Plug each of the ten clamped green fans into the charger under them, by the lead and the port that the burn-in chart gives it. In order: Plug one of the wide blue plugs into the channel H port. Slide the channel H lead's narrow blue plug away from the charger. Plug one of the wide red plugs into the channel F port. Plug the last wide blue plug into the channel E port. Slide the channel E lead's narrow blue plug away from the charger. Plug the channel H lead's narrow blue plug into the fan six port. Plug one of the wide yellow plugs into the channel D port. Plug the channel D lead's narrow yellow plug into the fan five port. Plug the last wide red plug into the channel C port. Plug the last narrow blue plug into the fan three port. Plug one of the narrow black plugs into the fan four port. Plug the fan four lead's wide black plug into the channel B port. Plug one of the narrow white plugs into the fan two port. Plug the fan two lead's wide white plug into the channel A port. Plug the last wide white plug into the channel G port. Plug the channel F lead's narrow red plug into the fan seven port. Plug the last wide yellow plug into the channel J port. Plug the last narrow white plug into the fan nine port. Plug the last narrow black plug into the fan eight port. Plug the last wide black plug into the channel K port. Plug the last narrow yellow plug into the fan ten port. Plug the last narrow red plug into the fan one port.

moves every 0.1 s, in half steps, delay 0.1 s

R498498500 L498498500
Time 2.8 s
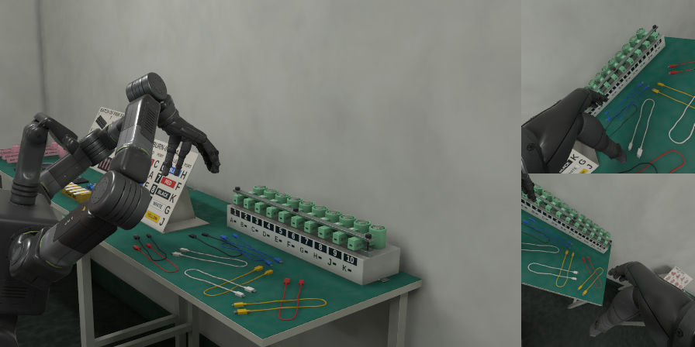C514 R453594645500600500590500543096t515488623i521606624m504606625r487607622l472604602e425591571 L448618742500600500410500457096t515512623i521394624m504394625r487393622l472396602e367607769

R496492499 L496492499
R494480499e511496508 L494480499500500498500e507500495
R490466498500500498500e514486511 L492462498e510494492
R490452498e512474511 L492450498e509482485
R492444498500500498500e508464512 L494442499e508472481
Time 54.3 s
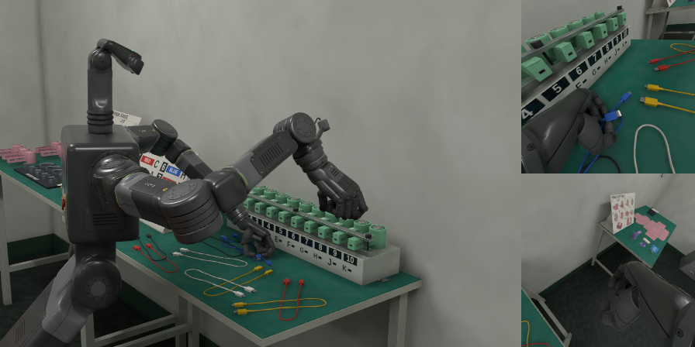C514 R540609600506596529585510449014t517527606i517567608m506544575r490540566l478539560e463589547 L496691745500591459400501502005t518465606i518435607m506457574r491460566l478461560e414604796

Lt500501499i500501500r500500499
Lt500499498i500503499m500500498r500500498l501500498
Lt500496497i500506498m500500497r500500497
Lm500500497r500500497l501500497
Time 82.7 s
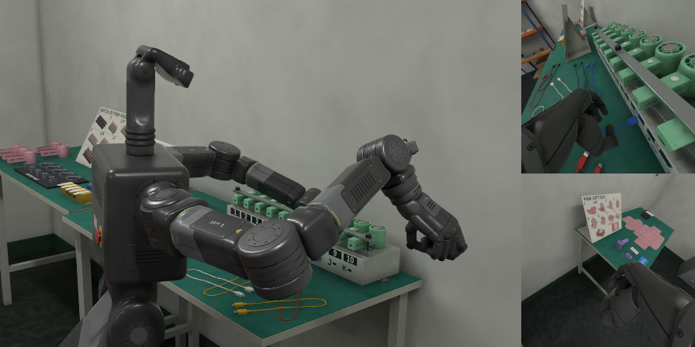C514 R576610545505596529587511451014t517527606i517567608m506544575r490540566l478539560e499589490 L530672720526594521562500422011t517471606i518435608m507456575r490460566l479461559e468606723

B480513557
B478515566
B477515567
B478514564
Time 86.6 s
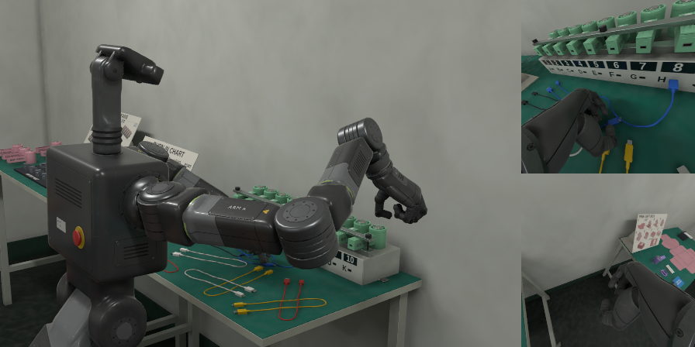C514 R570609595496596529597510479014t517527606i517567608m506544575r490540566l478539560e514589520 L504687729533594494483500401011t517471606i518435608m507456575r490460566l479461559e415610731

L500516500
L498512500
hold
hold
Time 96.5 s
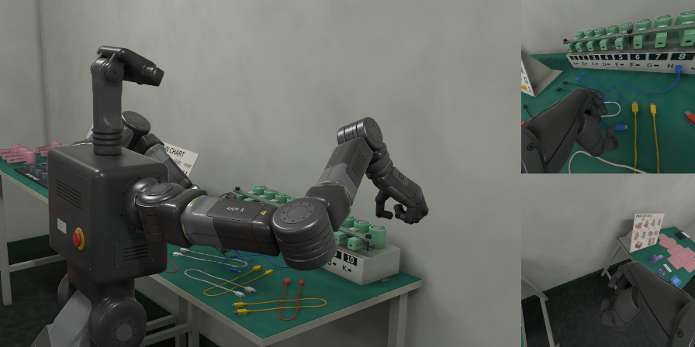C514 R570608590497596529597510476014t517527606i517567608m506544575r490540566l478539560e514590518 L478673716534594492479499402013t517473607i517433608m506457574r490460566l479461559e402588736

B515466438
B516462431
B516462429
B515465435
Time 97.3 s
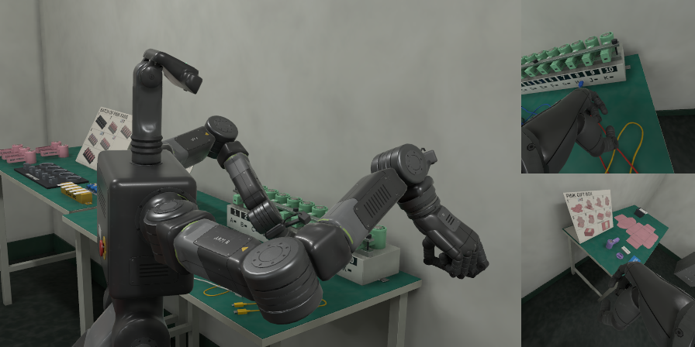C514 R579610523506595529584511447014t517527606i517567608m506544575r490540566l478539560e501590473 L531673672529594483449500414013t517473607i517433608m506457574r490460566l479461559e465588717

hold
hold
hold
hold
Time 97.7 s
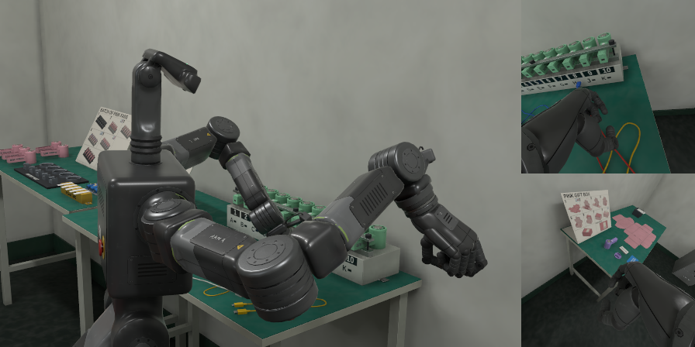C514 R578609523507596528584510447014t517527606i517567608m506544575r490540566l478539560e500590472 L531673672529594482449499414013t517473607i517433608m506457574r490460566l479461559e467588715

hold
hold
hold
hold
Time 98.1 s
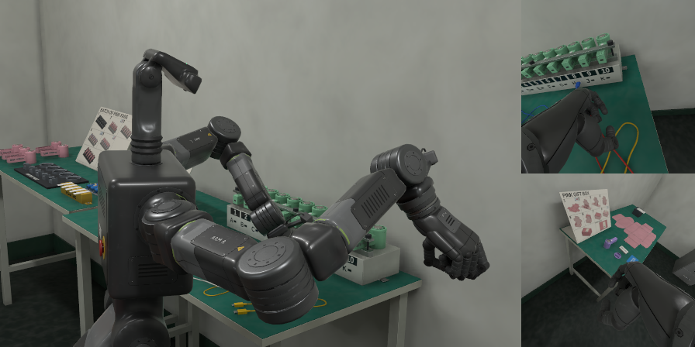C514 R578609522507596529584510446014t517527606i517567608m506544575r490540566l478539560e500590471 L531673672529594482449500414013t517473607i517433608m506457574r490460566l479461559e468588715

L495498505500488500500e499512504
L492498509500476500500e502528502
L487500514500458498500
L484502519500448498500
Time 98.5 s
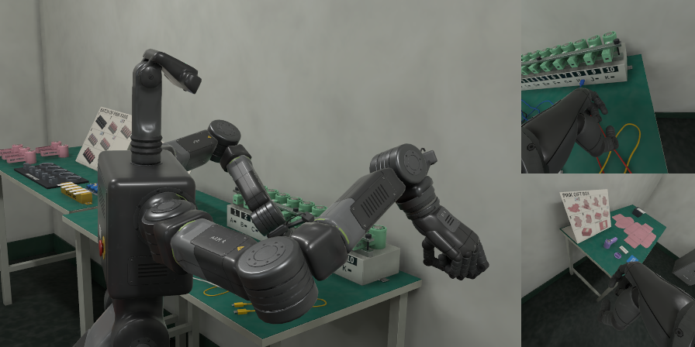C514 R578609522507596529584510446014t517527606i517567608m506544575r490540566l478539560e500590471 L531673673531594485458499409013t517473607i517433608m506457574r490460566l479461559e468590715

L484502521498440498500
L484500521498438498500
L484500521500438498500e531508478
L484500521502438498500e534504474
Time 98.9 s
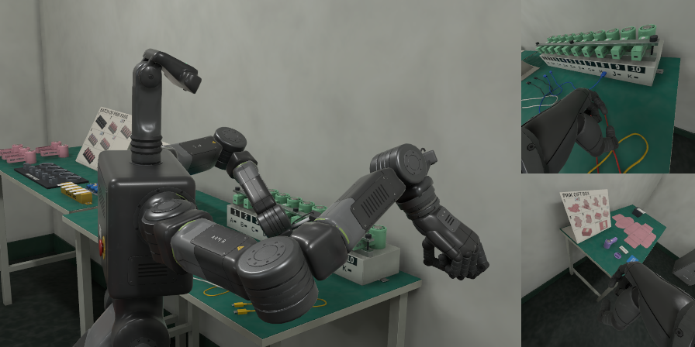C514 R578609522507596529584510446014t517527606i517567608m506544575r490540566l478539560e500590471 L528673677536593498496499400013t517473607i517433608m506457574r490460566l479461559e472595713

L483500523502438498500
L484500521500438498500
L484500521500440498500
L484502521500440498500e518506483
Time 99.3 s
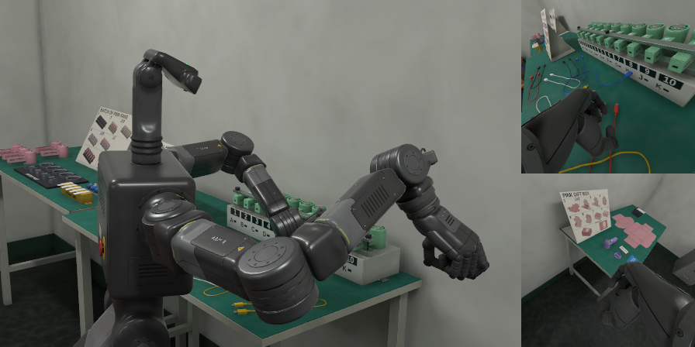C514 R578609522507596529584510446014t517527606i517567608m506544575r490540566l478539560e500590471 L525674682535593514537500407013t517473607i517433608m506457574r490460566l479461559e477597708

L483502523502440498500e523490478
L486500522502440498500e523484478
L486500522502440498500e518484483
L486500522500438498500e510492490
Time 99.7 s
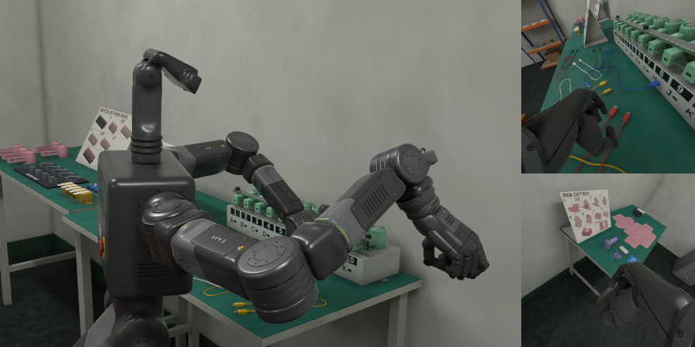C514 R578609522507596529584510446014t517527606i517567608m506544575r490540566l478539560e500590471 L522674686528592528571500429013t517473607i517433608m506457574r490460566l479461559e481596705

L485500524500438498500e505502495
L485504524500438500500
L485512524502440500500
L486522522502444500500
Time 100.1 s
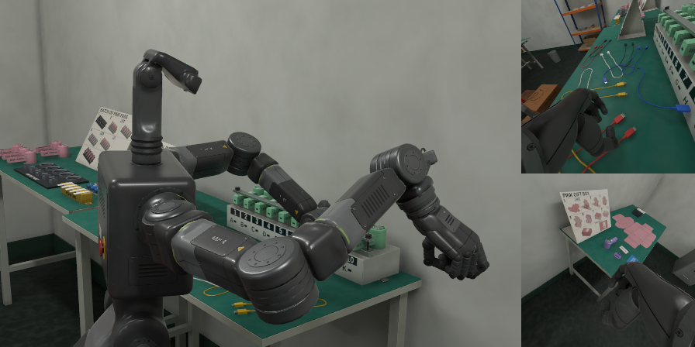C514 R578609522507596529584510446014t517527606i517567608m506544575r490540566l478539560e500590471 L519675691515592537593500464013t517473607i517433608m506457574r490460566l479461559e483597704

L489528516502462500500
L492530509500482500500
L497520504
hold
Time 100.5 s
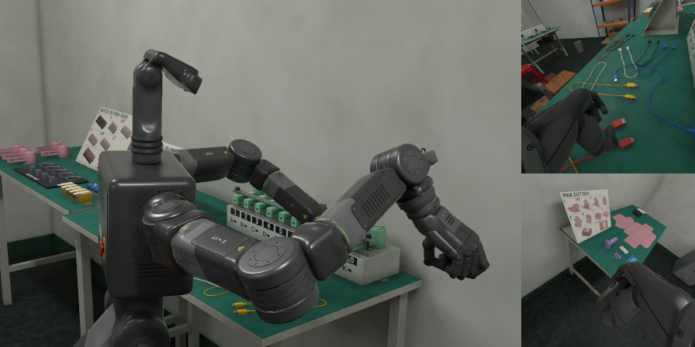C514 R578609522507596529584510446014t517527606i517567608m506544575r490540566l478539560e500590471 L517680694505591540599500486013t517473607i517433608m506457574r490460566l479461559e483602703

hold
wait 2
L497506504500512500500
L497514506500526500500
L494524511500542500500
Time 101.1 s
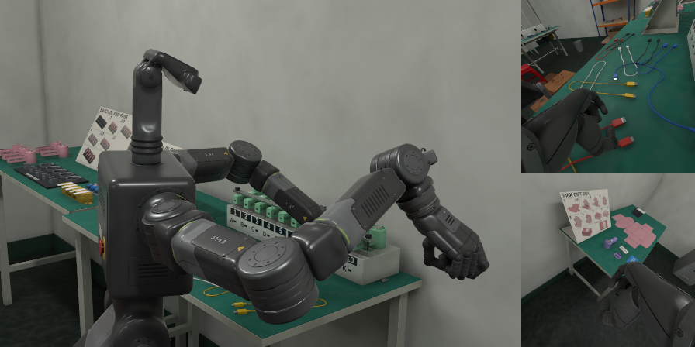C514 R578609522507596529584510446014t517527606i517567608m506544575r490540566l478539560e500590471 L517681694506591540599500484013t517473607i517433608m506457574r490460566l479461559e483602703

L493530513500552498500
L494536511500546498500
L496534507500530500500
L497526504500502500500
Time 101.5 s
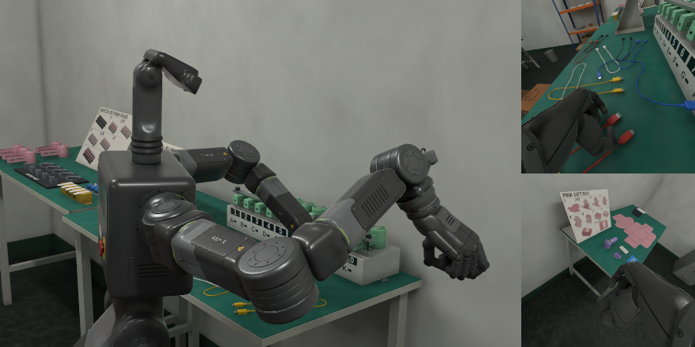C514 R578609522507596529584510446014t517527606i517567608m506544575r490540566l478539560e500590471 L517687695518591537590500455013t517473607i517433608m506457574r490460566l479461559e481603705

L500516502500476500500
L500508500500454500500
L500502500500446500500
L500502502498456500500
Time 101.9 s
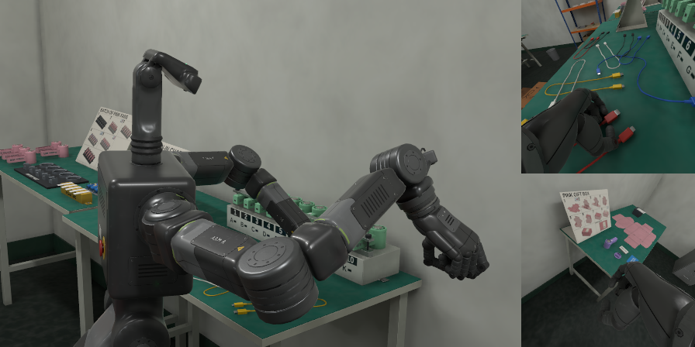C514 R578609522507596529584510446014t517527606i517567608m506544575r490540566l478539560e500590471 L517691696514591539594500465013t517473606i517433608m506457574r490460566l479461559e482606703

L497504504500474500500
L497504504500488500500
Lt501500501
L497504504
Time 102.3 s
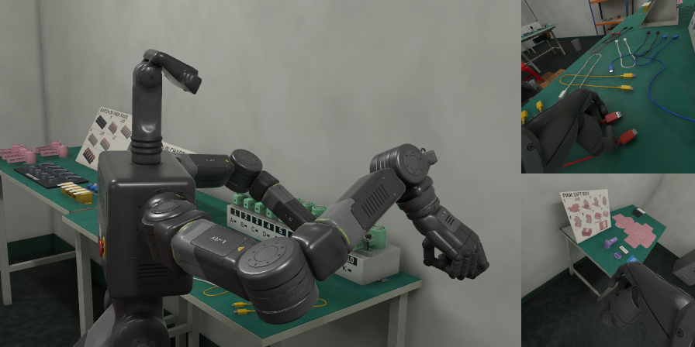C514 R578609522507596529584510446014t517527606i517567608m506544575r490540566l478539560e500590471 L517691696506591541599500485013t517473606i517433608m506457574r490460566l479461559e483609702

hold
Lt501501501i500499500
hold
Lt500495501i500505501
Li500504500
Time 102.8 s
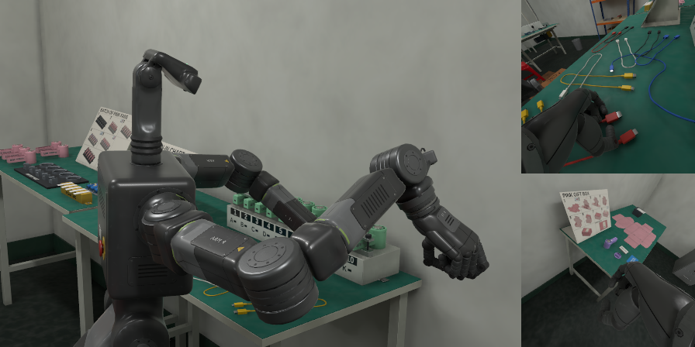C514 R578609522507596529584510446014t517527606i517567608m506544575r490540566l478539560e500590471 L517691696506591541599500485013t517473606i518433607m506457574r490460566l479461559e483609702

Li500505500
Lt500497500i501505500
Li501505500
Li501505500
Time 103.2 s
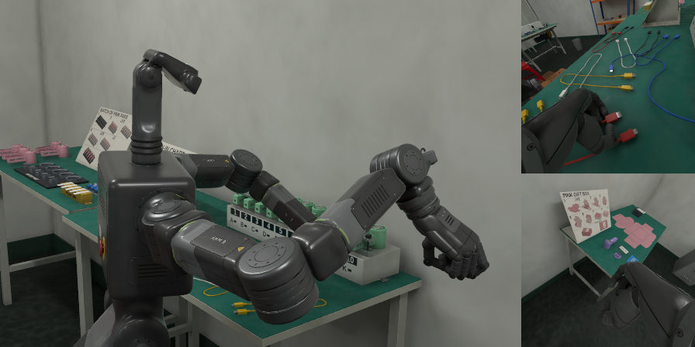C514 R578609522507596529584510446014t517527606i517567608m506544575r490540566l478539560e500590471 L517691696506591541599500486006t518469606i518439608m506457574r490460566l479461559e483609702

Lt500501500i500501500
Lt500497499i500503499m500500499r500500499l500500499
Lt500494497i501506497m500500497r500500497l500500497
Lt500492497i501507497l501500497
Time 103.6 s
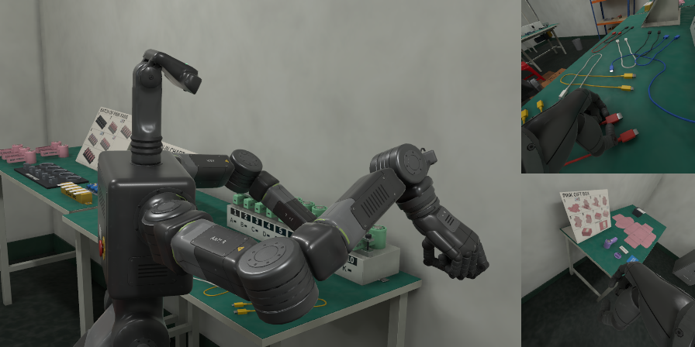C514 R578609522507596529584510446014t517527606i517567608m506544575r490540566l478539560e500590471 L517691696506591541599500486006t518469606i518441608m506457574r490460566l479461559e483609702

Lm500500497r500500497
Lm500500497r500500497l501499498
Li501508497m500500497l501500498
Lm500500497r500500497l500500498
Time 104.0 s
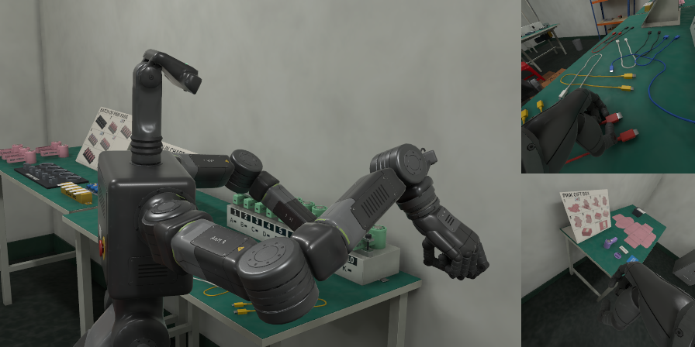C514 R578609522507596529584510446014t517527606i517567608m506544575r490540566l478539560e500590472 L517691696506591541599500486004t518468606i518441608m506457570r490460562l479460556e483609702

Lt500493497m500500497r500499497l500500498
hold
Lm500500497r500499498l500499498
L498500502
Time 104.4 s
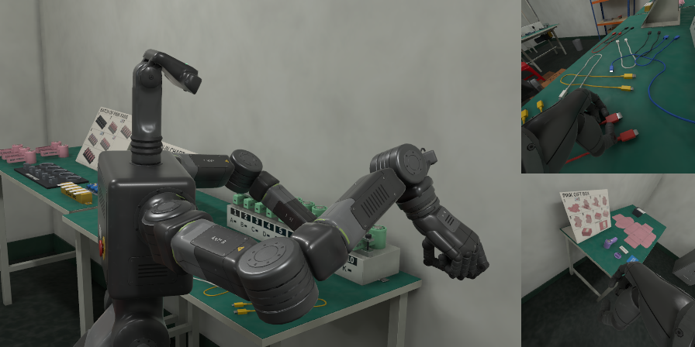C514 R578609522507596529584510446014t517527606i517567608m506544575r490540566l478539560e500590471 L517691696506591541599500486004t518468606i518441608m506457566r490459559l479460553e483609702

L498496502
L498486502m500499498r500499499l500499499
L498476502t500494497
L498464500t500496498i501506497m500499499r500499499l500499499
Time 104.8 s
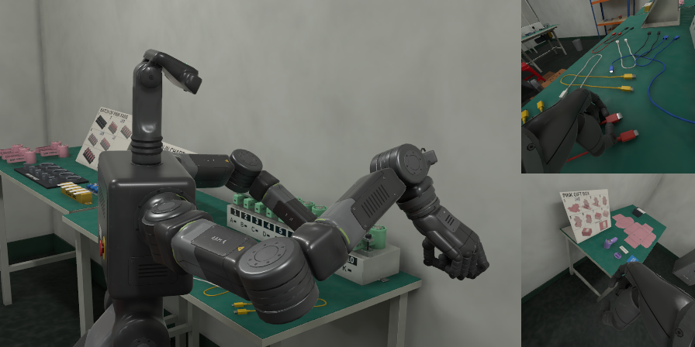C514 R578609522507596529584510446014t517527606i517567608m506544575r490540566l478539560e500590471 L517690696506591541599500486004t518468607i518441609m506456564r490459557l478459552e483608702

L498456500i501505498m500499501r500499500l501500500
L498456502m500500502r500499501l501500501
L497464504r500500501l501501501
L498480502t500497498r500500501
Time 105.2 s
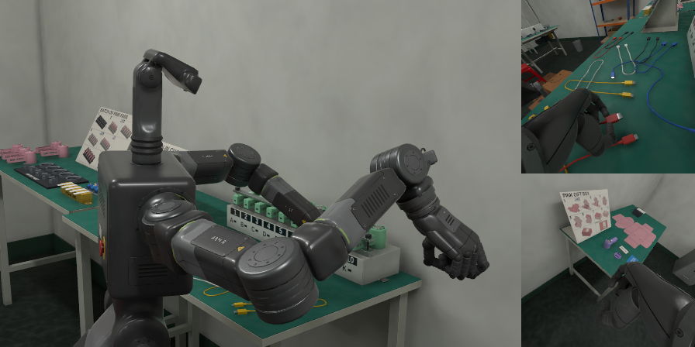C514 R578609522507596529584510446014t517527606i517567608m506544575r490540566l478539560e500590471 L517683696506591541599500485005t518468607i518441609m506455564r490458557l479459552e482604704

hold
hold
L485484493500504500500e497482504
L469470480500508500500e495462507
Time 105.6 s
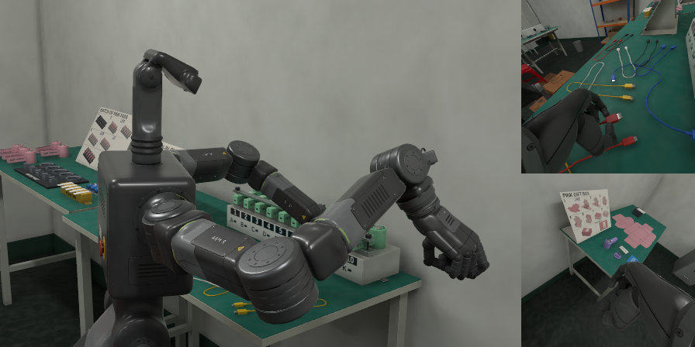C514 R578609522507596529584510446014t517527606i517567608m506544575r490540566l478539560e500590471 L517680696506591541599500486004t518467607i518441609m506456565r490458558l479459552e482603704

L443464458500514500500e489450512
L417472443500520502500m500500501l500500501e485464515
L399476445500526502500e478478520
L389478464500530502500t500496498i501506497e471482525
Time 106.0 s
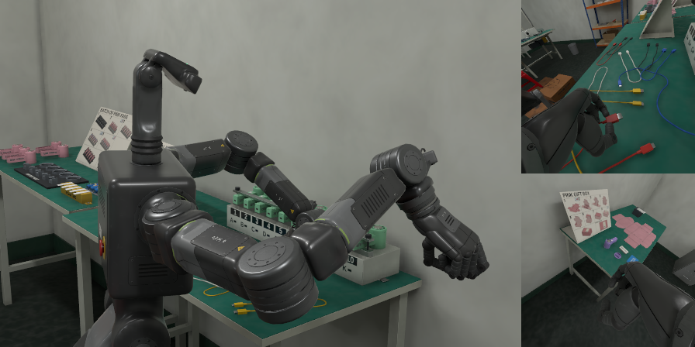C514 R578609522506596529584510446014t517527606i517567608m506544575r490540566l478539560e500590471 L508675689509591540597500477004t518467607i518441609m506456565r490458558l479459553e480595706

L389486505502530502500t500495498m500500499l500500499
L394492540502530502500i501507496m500500498r499499499l500499498
L410496576502530502500t500494497i501508496r499499498
L426498596500528502500t501493497m500499498
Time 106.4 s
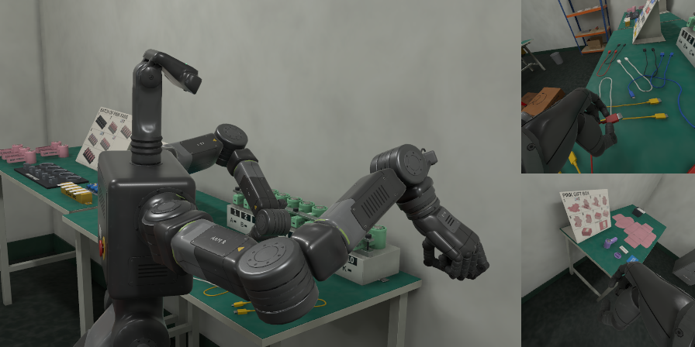C514 R578609522506596529584510446014t517527606i517567608m506544575r490540566l478539560e500590471 L488672687517591538591501458004t518467607i518441609m506456565r490458558l478459552e471592713

L454498609502530502500t501494497
L484498613502530502500t501493497
L523498611502530502500i502509495e402504530
L555500605502528502500e427518520
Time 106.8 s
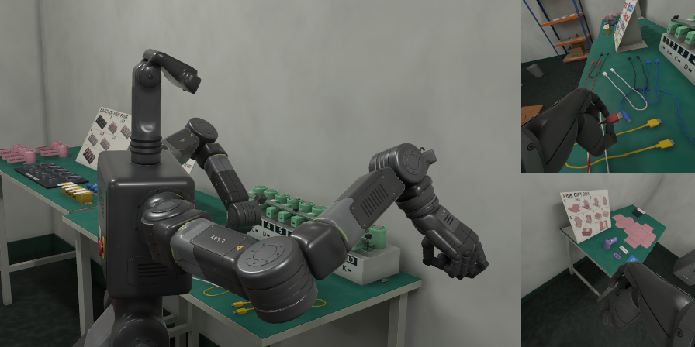C514 R578609522507596529584510446014t517527606i517567608m506544575r490540566l478539560e500590471 L478672706523591534580502440005t518468607i518441609m506455563r489457556l478458551e448590725

L577502595504526501500r500500499e468518508
L588506591504524501500e491518502
L594510584502520500500e515514497
L592518581502514500500e530518494
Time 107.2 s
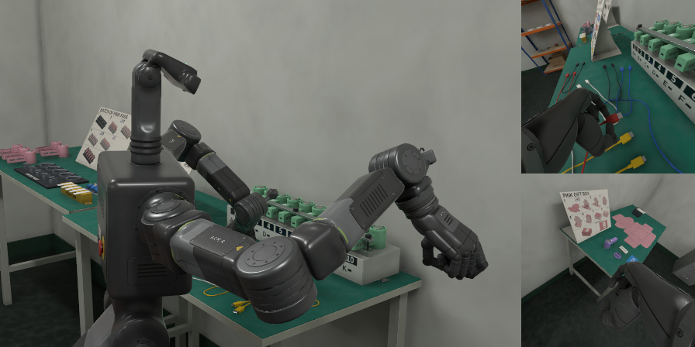C514 R578609522507596529584510446014t517527606i517567608m506544575r490540566l478539560e500590471 L490673725527591530569504427005t518468607i519441609m506455563r490457556l478458551e439593727

L588526572502510498500e543522490
L579530562e545522488
L566528550500504498500
L553524539
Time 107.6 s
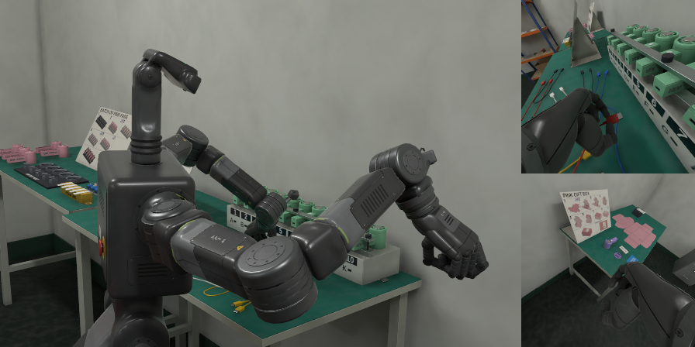C514 R578609522507596529584510446014t517527606i517567608m506544575r490540566l478539560e500590471 L507678739529591529563505423005t518468607i519441609m506455563r490457556l478458551e445597726

L543522531
L534518525
L523514517
L514508511t500495497i501506497
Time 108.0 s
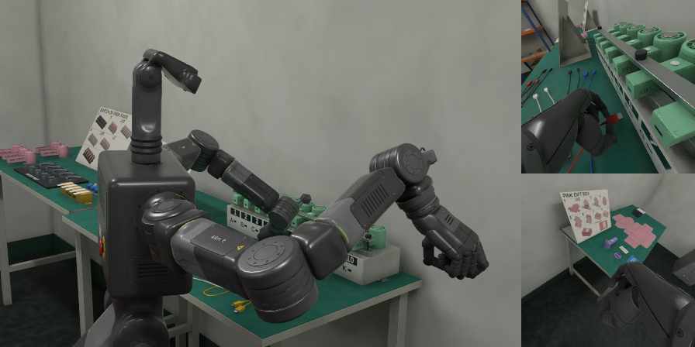C514 R578609522507596529584510446014t517527606i517567608m506544575r490540566l478539560e500590471 L515682745530591529562504422005t518468607i519441609m506455563r490457556l478458551e452599723

L505504505t499496498i500504498
L502500502m500501502r500500501l501500501
R498498500 Lr500501502
Lt500497498m500501502l501501502
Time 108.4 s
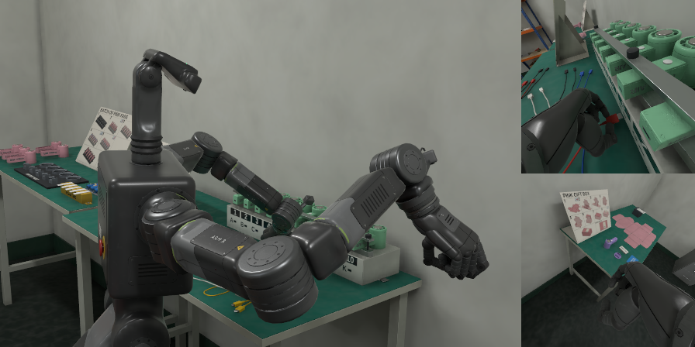C514 R578609522507596529584510446014t517527606i517567608m506544575r490540566l478539560e500590471 L518684747530591529562504422005t518468607i518441609m506455563r490457556l478458551e454600723

hold
hold
hold
L500496502495500503500
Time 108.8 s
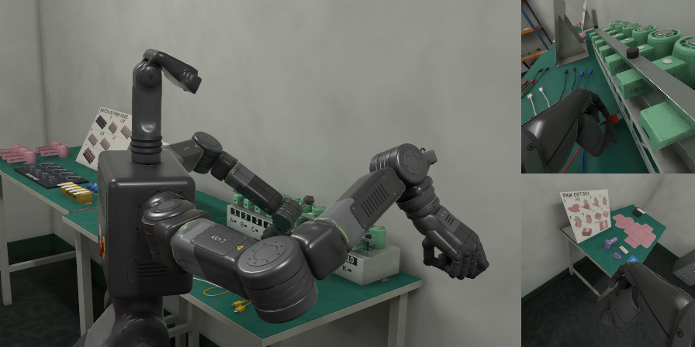C514 R578609522507596529584510446014t517527606i517567608m506544575r490540566l478539560e500590471 L518684747530591529562504422004t518467607i518441609m506456565r490458558l479459553e454600723

L501492504491500504500
L503492505
L503496505498498502500
L504498503
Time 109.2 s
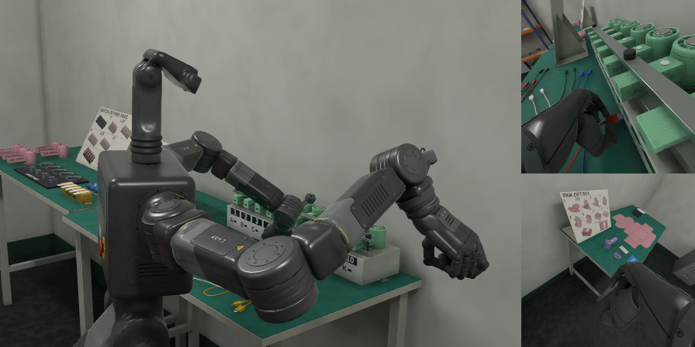C514 R578609522507596529584510446014t517527606i517567608m506544575r490540566l478539560e500590471 L518683747528593525562502422004t518467607i518441609m506456565r490458558l479459553e454600723

L504498503
hold
hold
hold
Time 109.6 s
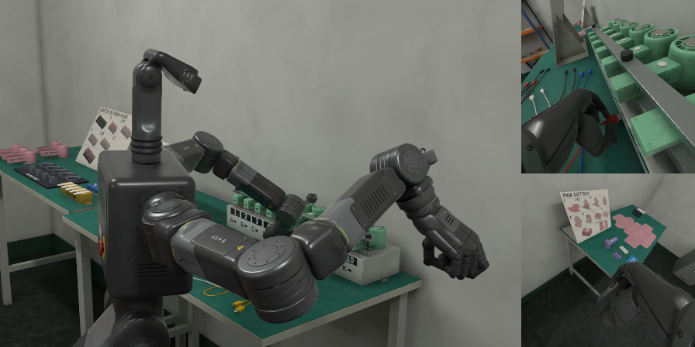C514 R578609522507596529584510446014t517527606i517567608m506544575r490540566l478539560e500590471 L519683748527593526563503422004t518467607i518441609m506456565r490458558l479459553e455600722

Lt501495497i502507496m500500501
Lt501493497i502509496m500499500l500500499
L500498502t501493496m500499499r500499498l500499499
L502498502m500499498
L503498505t501492496m500500498l500499499
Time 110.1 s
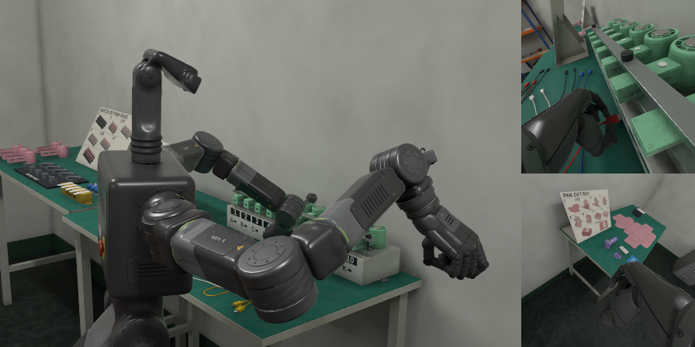C514 R578609522507596529584510446014t517527606i517567608m506544575r490540566l478539560e500590471 L519683748527593526563503422004t518468607i519441609m506455565r490458558l478459552e455600722

L505500505500498500500t501491495i501510494
L507500505500496500500t502489495i502512493
Lt502488494i502513492
L506498503t502486493i503514491
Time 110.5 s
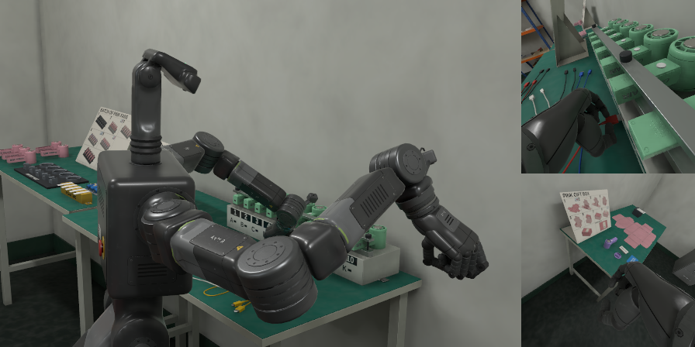C514 R578609522507596529584510446014t517527606i517567608m506544575r490540566l478539560e500590471 L519683748527593526564503423004t517467607i518441609m506455563r490457556l478458551e456600722

Lt503485492i503516490
Lt504484491
hold
hold
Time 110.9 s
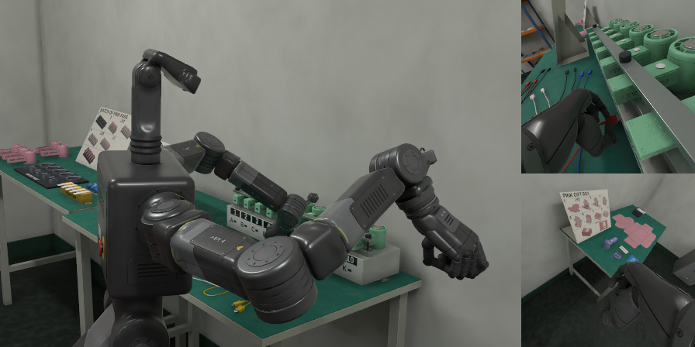C514 R578609522507596529584510446014t517527606i517567608m506544575r490540566l478539560e500590471 L519683748527593526564503424004t516467607i518441609m506455563r490457556l478458551e456600722

L504500503498498500500
hold
hold
L503498505
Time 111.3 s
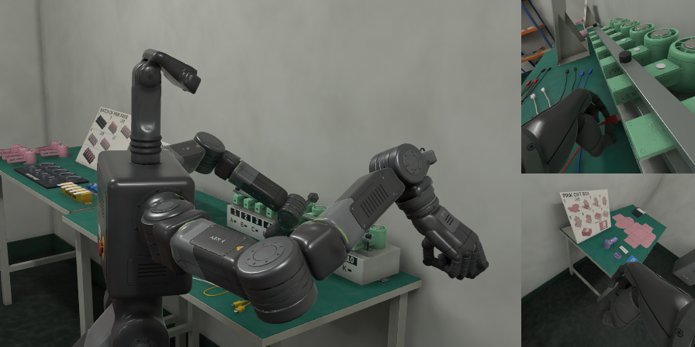C514 R578609522507596529584510446014t517527606i517567608m506544575r490540566l478539560e500590471 L519683748527593526565502424004t517467607i518441609m506455563r490457556l478458551e456600722

L507498505500498500500
L509498508500496500500
L511498508500494500500
L512498511500494498500
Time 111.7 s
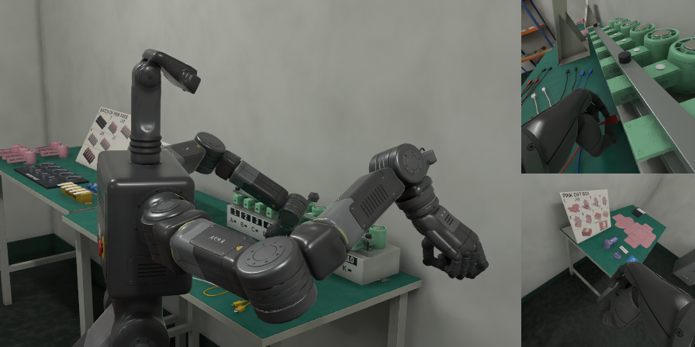C514 R578609522507596529584510446014t517527606i517567608m506544575r490540566l478539560e500590471 L520683749526593526566503425004t516467607i518441609m506455563r490457556l478458551e457600721

L514498511500494498500
L514500511500492498500
L513500509500488500500
L511502506500486500500
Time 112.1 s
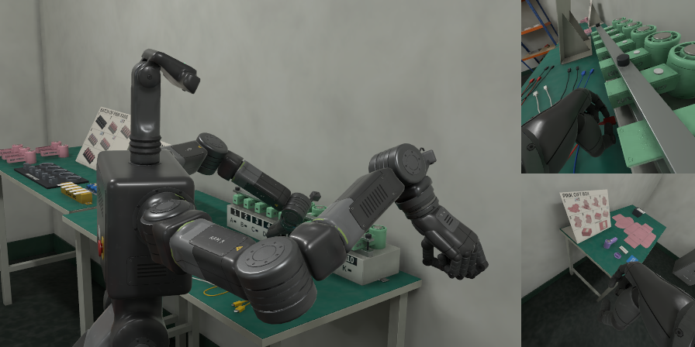C514 R578609522507596529584510446014t517527606i517567608m506544575r490540566l478539560e500590471 L521682750525593527569502428004t516467606i518441609m506455563r490457556l478458551e459601721

L507502505500502500500
L502502509500518500500
L498500508500520500500
L499500506
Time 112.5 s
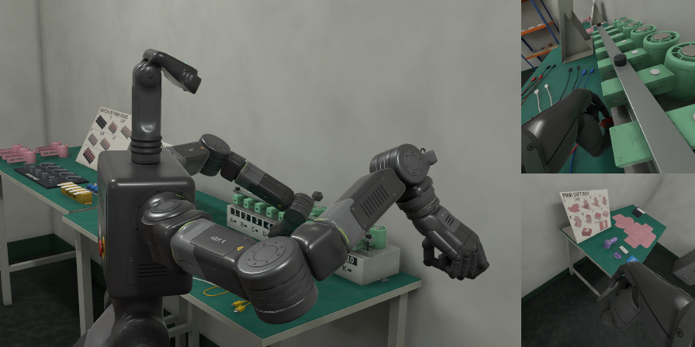C514 R578609522507596529584510446014t517527606i517567608m506544575r490540566l478539560e500590471 L522683750525593527569503428004t517467607i518441609m506455563r490457556l478458551e460601720

hold
hold
L498500500t502492496i502509495
L496498499t499500500i500501500
